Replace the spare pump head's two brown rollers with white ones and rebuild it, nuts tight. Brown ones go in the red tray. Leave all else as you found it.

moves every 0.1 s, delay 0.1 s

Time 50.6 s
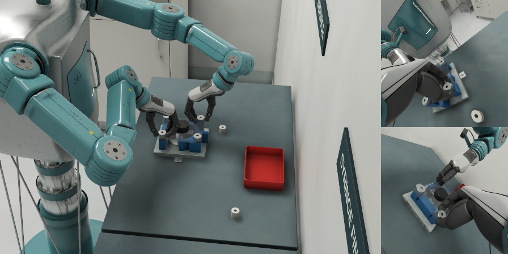C537 R484749567500600500598500518019t515529625i524562626m507563626e457710490 L513748586500600500599499511018t515470625i525437626m507437626e487691631

R500500499500448501500t501520494i498491497m499493497e486471466 L500500500499447500500t502482494i498509497e501509563
R500500499501448501500 L500500500499447500500t502483495
R500500500501451500500e500469486 L500500500499451500500
R501500500501453500500 L500500500499454500500
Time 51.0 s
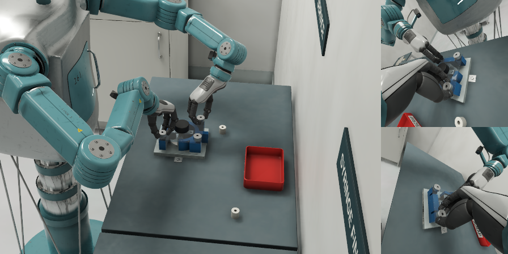C537 R484749567499600499564502577016t516531625i524562626m506562625e453699478 L513749586501600501569499572016t515469624i524437625m506437625e488694655

R502500500501455500500 L500500500499455500500e491496541
R502500500501456500500 L500500500499455500500
R501500500500457500500 L500500500499456501500
R501500500500457500500 L500500499499458501500e494497518
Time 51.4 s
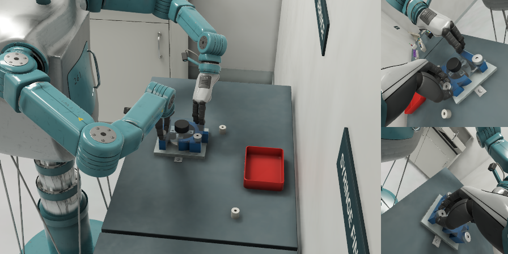C537 R484749567500600500503500600016t516531625i524562626m506562625e457691479 L513749586501600501510499600016t515469624i524437625m506438625e484693672

R501500500500457500500 L500500499499458501500e492515510
R501500500500453500500 L499500498500454500500e488538501
R501500501499450500500 L500500499500450500500e488544490
R501500501500453500500t499517494i499489496 L501500500499452500500
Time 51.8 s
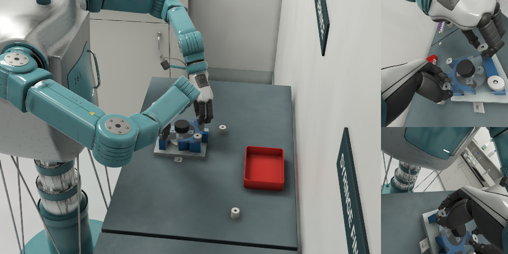C537 R484749567500600500443500582016t516531624i524563626m506563625e464693489 L512749586500600501450499586016t514469624i524438625m506437625e480699677

R500500501500460500500 L501500500499460499500
R500500501499475500500 L501499499500475499500
hold
hold
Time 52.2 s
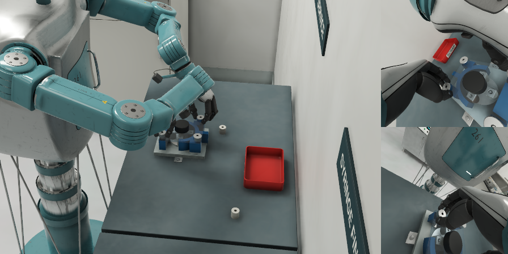C537 R484749567499600500408499540016t515531624i525562625m506562625e470693503 L512749586501600499412501547016t514469624i524438625m506438625e479709670

hold
Rt500510498i498495499m500496499 Lt502490498i499504499m500504499
R500500500500503500500t500501500i500499500m500499500 L501500500501503501500t500499500i500501500m500501500
R500500500500516500500t500499500i500501500m500501500 L501500500501515501500t500501500i500499500m500499500
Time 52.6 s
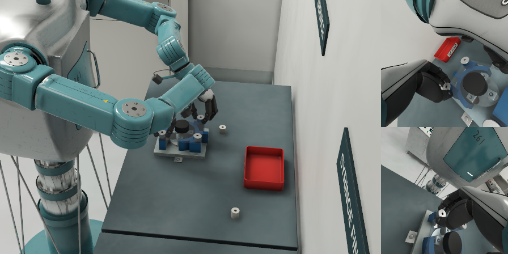C537 R484748567500600500408500539017t515531625i525562626m506563625e471693503 L512748586501600500411501546017t514470625i523437625m506437626e479709670

R500500500499529500500t500499500i500501500m500502500 L501500500500529500500t500501500i500498500m500498500
R500500500499540500500t500498500i500502500e485500467 L501501500500540500500t500501500i500498500m500497500
R500501500500546500500t500498500i500502500m500502500 L500501501500546500500t500502500i500497500m500497500e504478513
R500500499500548500500t501496499i499505499m500503499 L501500501500548501500t500504499i500497500m500496500
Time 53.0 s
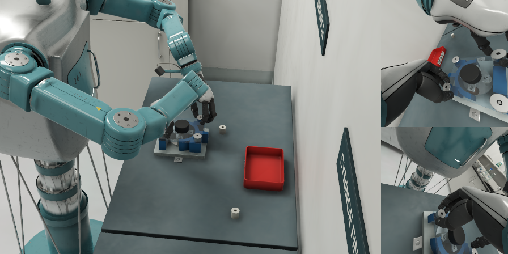C537 R484748567500600499435501576022t515528625i525565626m506565625e467693494 L512749586500600500440500580022t514473625i524435625m506435626e478705675

R499500499500547500500i499504500m500503500 L501499500500547501500t501503499i500497500
R499500500501546500500t500498500i499502500 L501500500500547500500
R499500500501545500500 L501500500500546500500t501500500
R499499500501544500500 L500500500500544500500
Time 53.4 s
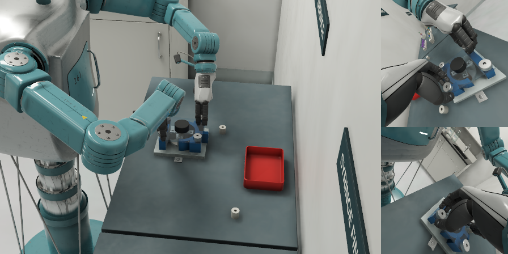C537 R484749567500600499498501600029t515525624i524569626m506568625e458692481 L513749586500600501505499600029t515475624i524432625m506431626e481699673

R499500500500543500500e490509492 L499500499500544500500
R500500500500544500500m501500500 L500500500500545500500
R501500500500546500500 L501500500500545500500
R501500501500550500500 L500500499500549500500e507485446
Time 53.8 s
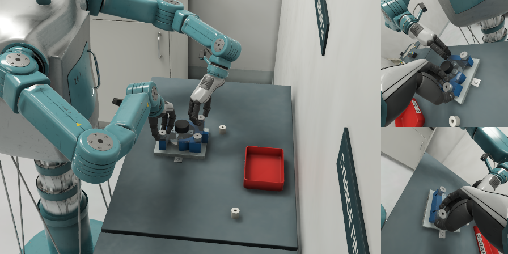C537 R484749567500600499558501582028t515525625i524568626m506568625e454695476 L513749586500600500564500577028t515475624i524432625m506431626e486699659

R501500501500555500500 L500500499500554500500
R501499500501551499500 L501499500500551499500
R501499500500543499500 L500500500501542499500
R501500500499527499500e512511525 L500500501501526499500e496489470
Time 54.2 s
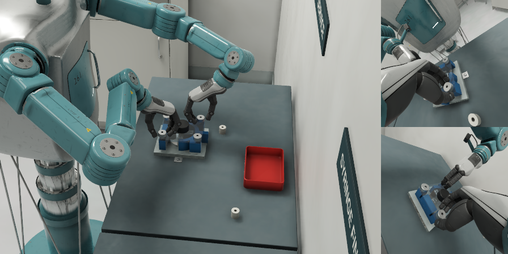C537 R484748567500600501598500522028t515525625i524568626m507568625e457705486 L513748586500600499599501515028t515475624i524432625m506431626e487693635

R500501501499511500500 L501501501501511499500
hold
hold
L500500500
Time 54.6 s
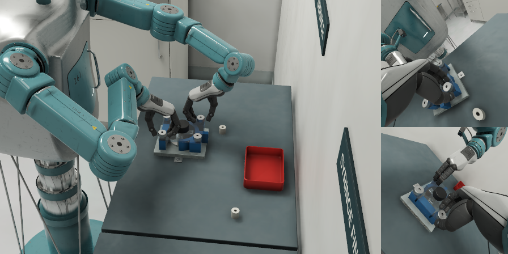C537 R484748567500600500600500506028t515525625i524568626m507568625e460708493 L513748586500600500600500499028t515475624i524432625m506431626e486690627

hold
hold
R500500499500499500500t500505500i500494500m500496500 L500500500500499500500t500496500i500505500m500505500
Rt500506500m500495500 Lt500490500m500506500
R500500500500498500500i500493500m500495500 L500500500500497500500t500495500i500506500m500506500
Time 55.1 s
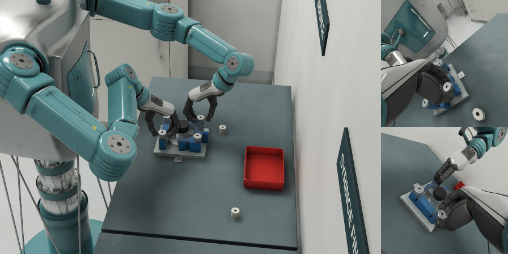C537 R484749567500600500600500506024t515527625i524565626m507566625e460708492 L513748586500600500600500499024t515473624i524434626m506434626e486690628

R500500500500494500500t500501500i500494500m500495500 L500500500500494500500t500499500i500501500m500506500
R500500500500483500500t500502499i499498499m500499499 L500501500500483500500t501497499i500503499m500502499
R500500500500470500500t501509497i499496498m499497498 L501501500500470500500t501489497i499506498m500505497
R500500500500456500500t501515495i498493497m499495497 L501501501500457500500t502483495i499509497m500507496
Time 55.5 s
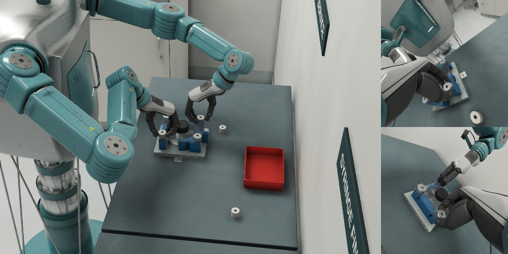C537 R484749567500600500597500524019t515528625i524562626m507563625e459707489 L513748586500600500599500517019t515470624i524436626m506437626e487691632

R500500500500448500500t501518495i499491497m499493498 L500500501500448500500e502510562
R500500500501448500500m500493498e493468477 L500500501500448500500
R500500500501452501500i498490497 L500500501499452500500m500507497
R501499499500456501500t501516495i498491497m500493497 L500500500499455500500i498508498
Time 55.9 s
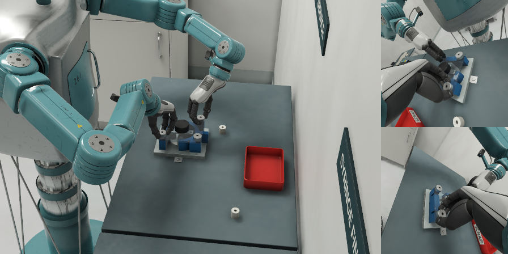C537 R484749567500600499557501582016t515531624i524562625m506562625e454696477 L513749586501600501564498577016t515469624i525437625m506438625e488695654

R501499500500458500500 L500500500499457500500
R501500500501459500500 L499500500499458500500e491495534
R501500500501458500500 L499500500499458500500
R501500500500456500500 L499500500499457501500e492500521
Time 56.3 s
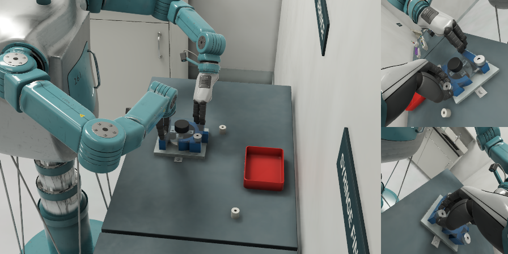C537 R484749567500600500500500600016t515531624i524562625m506562625e457689478 L513749586501600501506499600017t515469624i524437625m506438625e484696671

R501500500500454500500 L499501499499455501500e489521512
R500500500500451500500 L499501499500451500500e485541500
R500500500500448500500 L500500500500448500500e487542489
R500500500500451500500 L501500500499451500500
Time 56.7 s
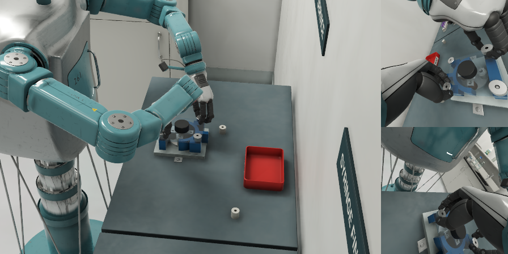C537 R484749567500600500437500577016t515531624i524562625m506562625e464691489 L512749586500600501442499582017t515469624i524437625m506438625e479703676

R500499500499459500500 L501500499499459500500
R500497500499475500500 L500498499500475500500
R500496500 L500496499
R500497500 L500496499501498500500t503484495
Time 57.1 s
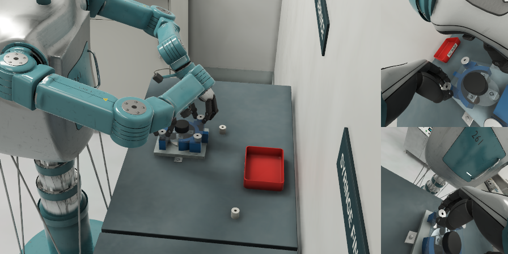C537 R484748567499600501408499539016t515531624i524562625m506562625e471691503 L512748586500600499411500545017t515469624i524437625m506438625e477711670

hold
hold
hold
R500491499 L500493500
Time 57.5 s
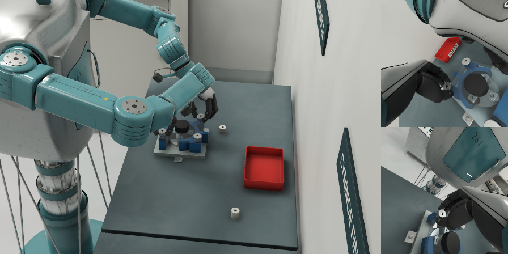C537 R484747567499600500408499539016t515531624i524562625m506562625e471691503 L512747586500600500411500545017t516469624i524437625m506438625e478711669

R500484496 L498487501500502500500
R501486485e497488487 L490487507500509500500
R503492472500499500500 L481490515501517500500
R505497454 L469494524500527500500
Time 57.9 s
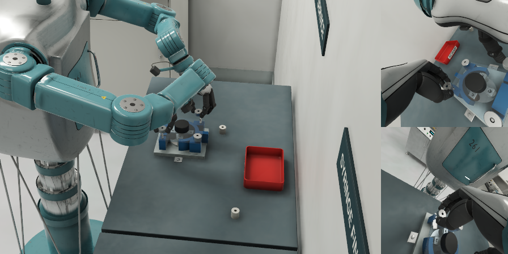C537 R485742563500600500408500539016t515531624i524562625m506562625e471688501 L510743588500600500415500553016t516469624i524437626m506438625e478709671

R505503442500499500500 L459499531500536501500
R505517441 L453504535500540501500
R504531449499499500500e483509477 L453509534500541501500
R503541467e490513490 L460523530500535501500
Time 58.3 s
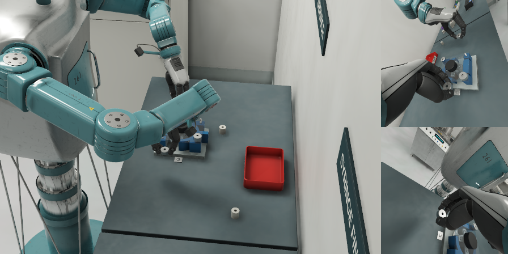C537 R487747540500600500407500538016t515531624i524562625m506562625e464688487 L492743601501600500452500588016t516469624i524437626m506438625e469705691

R502543484e496516500 L469536524500528501500
R501534495 L481541515500517501500
R500521499 L492537506500507501500
R500510500 L498528502501502500500
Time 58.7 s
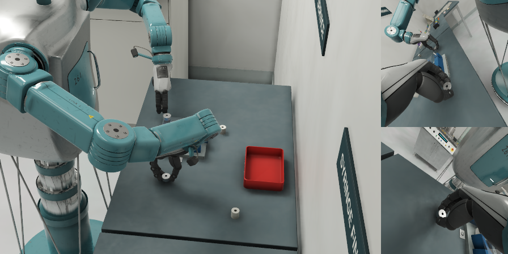C537 R488762533500600500407500537016t515531624i524562625m506562625e461694485 L481757609500600500484500599016t516469624i524437626m506438625e459704702

L499518500
L500509500
Lt500484495m500505498
hold
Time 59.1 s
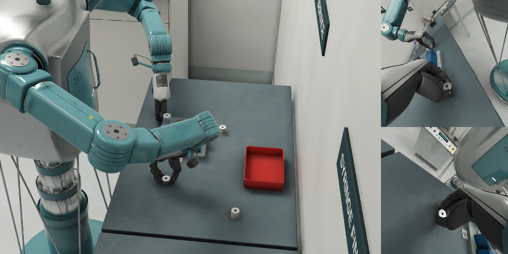C537 R488763533500600499407500537016t515531624i524562625m506562625e461695486 L480763609500600500486500599016t516469624i524437625m506438625e457707701

hold
Rt501508498i499495499m500496499 Lt501492498i499504499m500503499
Rt500499500i500499500m500499500 Lt501500500i500500501m500501500
Ri500501500m500501500 Lt501501500i500499500m500499500
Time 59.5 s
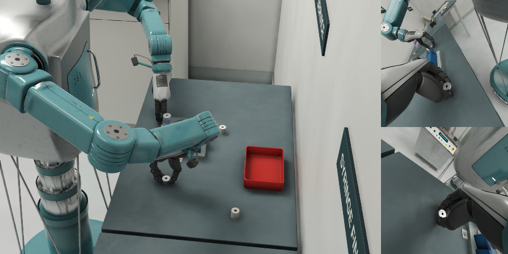C537 R488763533500600499407500537017t514530624i524562625m506563625e461695486 L480763609500600500486500599017t515470624i524437625m507438625e457707701

Rt500499500i500502500m500502500 Lt501501500i500498500m500498500
Rt500499500i500503500m500503500 Lt500501500i500497500m500497500
R500502500t500497500i500504500m500503500 Lt500502500i500496500m500497500
Rt500493500i500509500m500507500 Lt500507500i500492500m500494500
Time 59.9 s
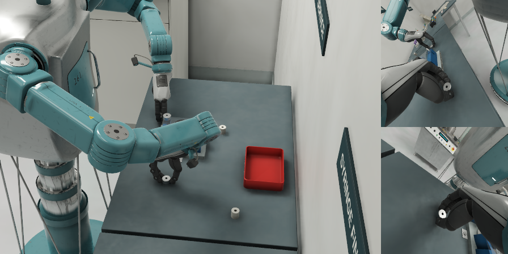C537 R488763533500600499407500537020t514529624i524564625m506565625e461695486 L481763609500600500486500599021t516472624i524436625m507435625e458707701

Rt501491500i500510500m500508500 Lt500508500i500491500
Rt501491500i500509500m500507500 Lt500508500i500492500m500496500
Rt501493500i499506500m500505500 Lt499506500i500494500
Rt501495501 Lt499505500
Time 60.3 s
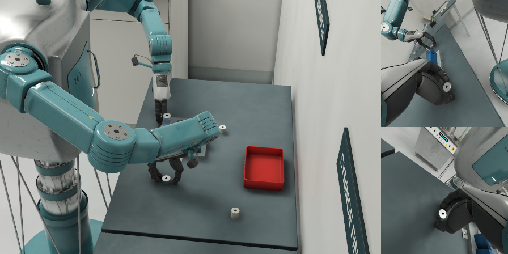C537 R488763533500600499407500537036t515521624i524572625m506572625e461696486 L481763609500600500486500599034t516478624i524428625m507430625e458707701

Rt500501501 Lt499503500
R500497501t500509499i500497500m500497500 L500497500t500495500i500501500m500501500
R500490500t501516497i500493499m500493498 L500489500t501487498i499505499m500505498
R501477503501505500500t501517496i500492499m500492498 L501474499500502500500t501481496i499509499m499508498e506486502
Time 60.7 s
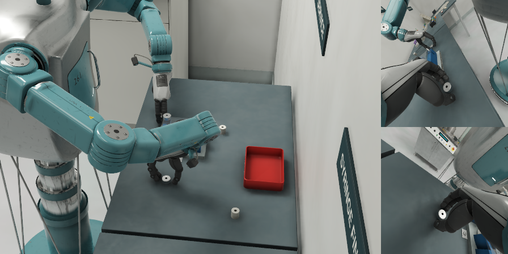C537 R488763533500600499407500537033t515525624i523573625m506572625e461695486 L480762609500600500485500599034t515478624i524427625m507430625e458707701

R504462506500513500500t501512497i500494499m500493498 L501458498500505500500
R508459510500524500500t499489502i501503501m500503502 L502456493500515500500t499509502i501498501m500495502
R511468514500535500500t499486504e493485486 L504467486500530501500
R513479517500541500500 L506480481500541501500
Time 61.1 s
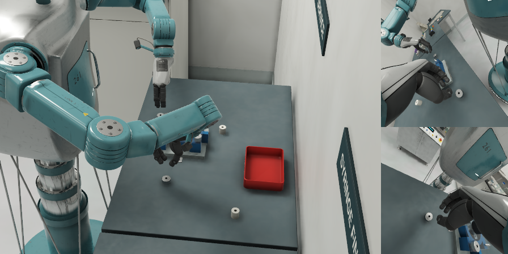C537 R490748537500600499419501559022t516531622i524569624m506568624e460690482 L481747607501600500502500600022t515469623i524432625m506433625e462700700

R514486518501543500500 L507489479500545500500
R513491518501544500500 L506495479500546500500
R513495517501544500500e488495487 L505498480500546500500
R513498518501543500500e490493489 L506500480500545500500
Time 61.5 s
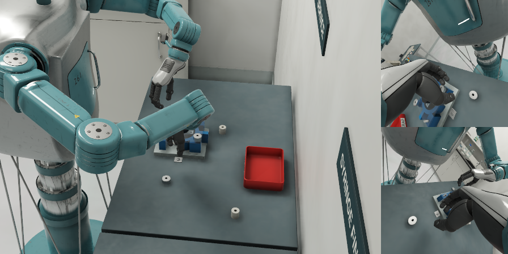C537 R496742544500600499470501596033t515523625i524571625m506571625e455687476 L484742599500600500562500578033t515477624i524429625m506430625e476700684

R513500518501543500500e493491492 L506501480500545500500
R512501518500542500500 L505504482500539500500
R512500516500540499500 L504509487500529500500
R511501517500539499500e504502504 L503513492500520499500
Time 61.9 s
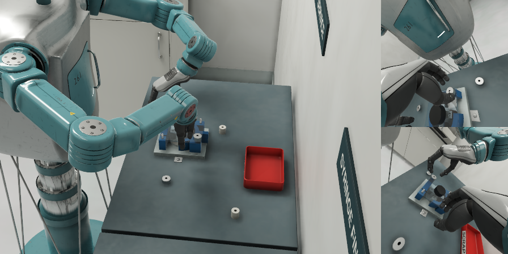C537 R501742552499600499532501595033t515523625i524571625m506571625e453683473 L486743591499600500596501529033t515478624i524429625m506429625e485699661

R511501518500540500500e507519509 L502515496500510499500
R512500518501541500500e511523515 L500514499
R514500517501542499500 L500508500
R514501517500541499500 L500502500
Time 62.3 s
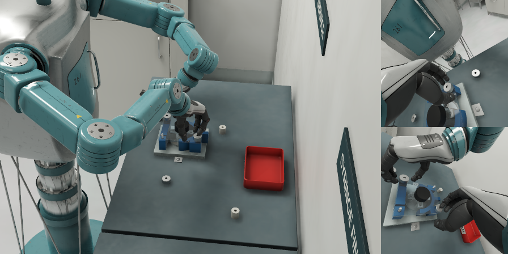C537 R506742559499600499578501562033t515523625i524571625m506571625e456688477 L487749589500600500599500516033t515478624i524429625m506429625e486701654

R510508514500533499500
R507514509500523499500
R503516503500512500500
R500515501 Lt501500500
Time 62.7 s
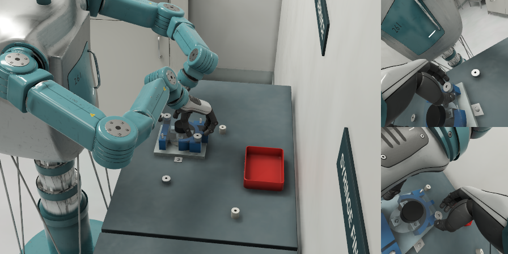C537 R510746564500600500597500524033t515523625i524571625m506571625e463694487 L487749589500600500599500516033t515478624i524429625m506429625e486701654

R500509500
R500503500
hold
hold
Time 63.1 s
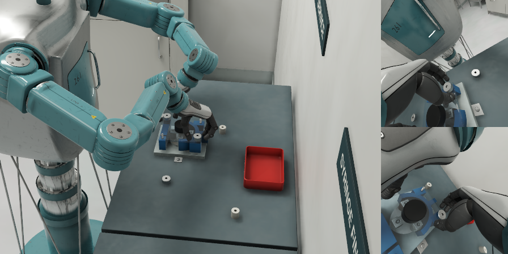C537 R510749564500600500597500523033t515523625i524571625m506571625e463696489 L487749589500600500599500516033t515478624i524429625m506429625e486701654

Rt500505499i500498500m500497500 Lt500497500i500503500m500504500
R500500499500499500500t500511499i500492500m500491500 Lt500491500i500509500m500509500
Rt500511500i500489500m500488500 L500500500500499500500t500488500i500512500m500511500
R500500500500498500500t500504500i500490500m500495500 Li500505500m500503500
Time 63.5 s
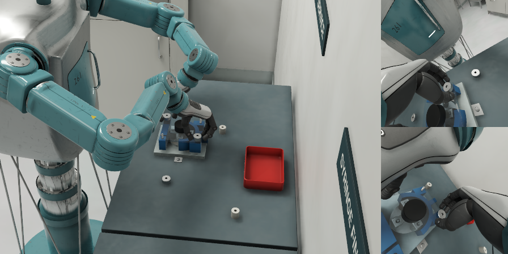C537 R510749564500600500597500524022t515529624i524566625m506565625e463696488 L487749589500600500599500516023t515473624i524435625m506434626e486701654

R501500500500497500500t500497500i500498500m501500500 L501501501500497500500t500500499m500503499
R501500500500494500500t500507498i499499499m500497498 L501502501500494500500t501494497i499503498m500505497
R500500500500483500500t501514496i499497498m500494497e496492491 L501501500500483500500t501488496i498507498m499509496
R500500500500471500500 L501501500500471500500t502483495i498508497m499511495
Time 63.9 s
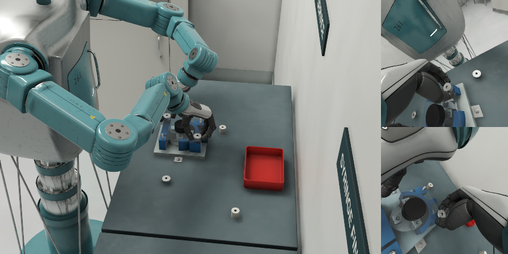C537 R510749564500600500595500531019t516529625i524563625m506563625e462696488 L487749589500600500597500523020t515471624i524437625m507434626e485702655

R500500500500464500500i499495499m500494498e496482487 L502501500500462499500m499512496
R500500500500460500500 L502501499500459499500i499506498e490503536
R500500500500459501500 L503501498500458499500
R501500500501460500500t500514496i499494498m500492497 L504502497500458499500
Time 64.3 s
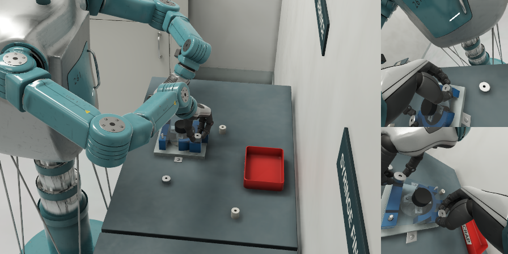C537 R510749564500600499566501575018t516531624i524563625m506563625e461689483 L485749590499600501573500569019t514470624i523442624m510431627e482704668

R501500500501461500500t501515496i499493498 L506502496499458499500
R501501500501460500500t501517495i499493498m499491497 L509502496499458498500i500502500
R501501500500457501500e513508521 L512502497500455497500
R502501500500455501500 L515501498500452497500m495513496e488508516
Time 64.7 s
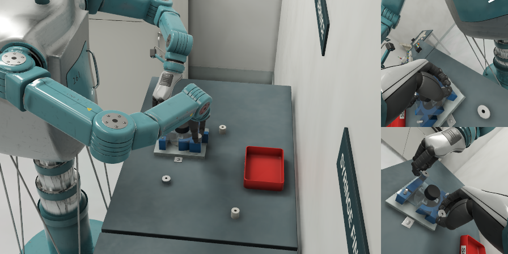C537 R510749564501600500514500599017t515531624i524563625m506563626e463689486 L483749590497600501524500597004t518459621i523445623m511434626e476705680

R502501500500452501500m500491496 L517501499500449497500t499496499i500502500m495513496e488514508
R502501500500449500500 L520501501501445496500
R502501500499448500500 L522501503501444496500t500496499i500503499m495511496
R501501500499465500500 L511502504501462498500i499504498m498512495
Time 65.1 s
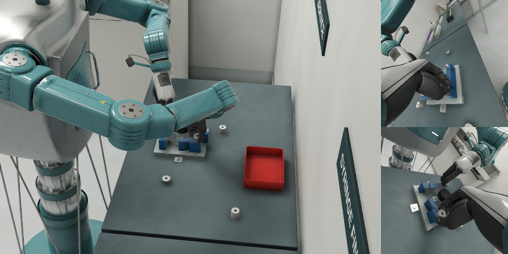C537 R510749564500600501446499584017t515531624i524563625m506563625e470692501 L484749588498600500455499589000t522455620i523444624m508438626e472710683

Lm499511496
hold
L506502507501498499500
hold
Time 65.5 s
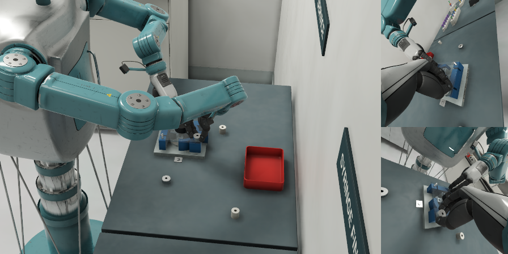C537 R510749564500600500429500571017t515531624i524563625m506563625e473691511 L485749587499600499436500577000t524454620i523444624m507439626e471715679

hold
R501500501500500500500 L501500501500500500500
hold
hold
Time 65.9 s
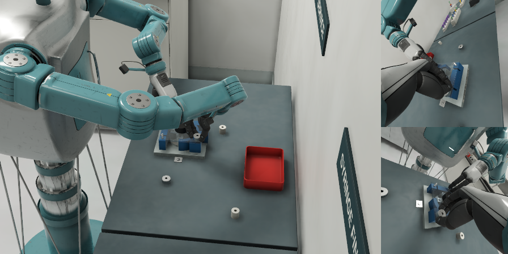C537 R510749564500600500429500571017t516531624i524563625m506563625e473691511 L485749587499600499436501577000t522455620i523444624m507440626e471715679

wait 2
Li500505499
Lt494505501i500499500m499503497
Lt494516504i501490501m499494499
Lt493522504i501486501m500489499
Lt493523504i500488501m500489500
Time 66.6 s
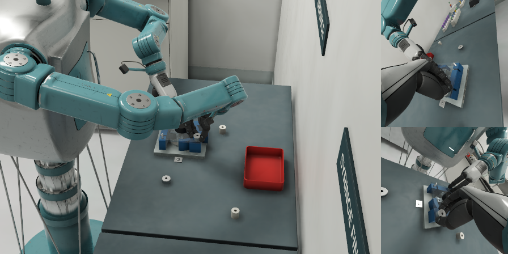C537 R510749564500600500430500571017t516531624i524563625m506563625e473691510 L485749587499600498436501577002t522457620i523441624m506439625e471715679

Lt492519502m500494501
R500500501 Lt497508500
L500500500t500501500
Lt501497500
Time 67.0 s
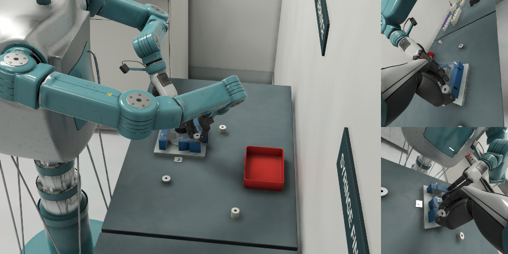C537 R510749564500600500430500571017t516531624i524563625m506562625e473691510 L486749588499600499436500577036t514481624i523429625m507430625e471715679

L501500501t501497500
L501501502
L503501504
L503501505501500500500m500499500
L503501505
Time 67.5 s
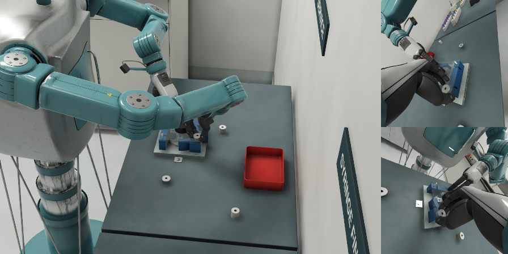C537 R510749564500600500430500571017t516531624i524563625m506562625e473691510 L486749588499600499436501577034t515478624i523429625m506429625e471715680

L503501504501504499500
L502500502501516499500
L500500501501530500500
L500501501500542501500
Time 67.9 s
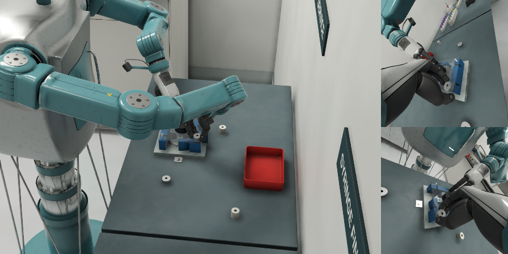C537 R510749564500600500430500571017t516531624i524563625m506562625e473691510 L487749590500600501444500583034t515478624i523429625m506429625e471712682

L500501500500549501500
L501501500500551501500i501500500
L500501500500552501500
Rt500515495i498492497 L500501500500554501500
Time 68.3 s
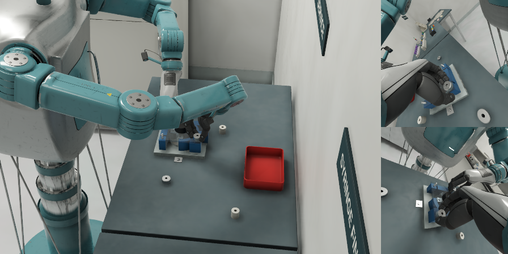C537 R510749564500600500430500571017t516531624i524563625m506562625e473691510 L487749590500600501507499600034t515478624i524429625m506429625e475705683

L499501500500555500500
L499501500500555500500
L499501500500554501500
L500500499500547501500
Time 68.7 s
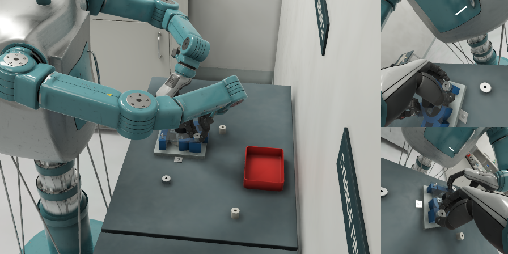C537 R510749564500600500430500571017t516531624i524563625m506562625e473691510 L487749590500600501576499565033t515478624i524429625m506429625e482703669

L500500499500537500500
L500500500500521499500
L500500500500508499500
hold
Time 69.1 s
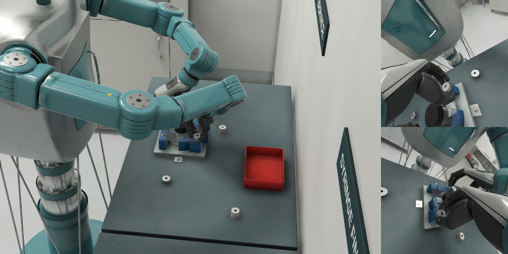C537 R510749564500600500430500571017t516531624i524563625m506562625e473691510 L487749590500600500598500518034t515478624i524429625m506429625e486702655

hold
L500501499t500498500i499502500m500503500
L500501497500499500500t500492500i499508500m500508500
L501501497t500489500i500511500m500512500
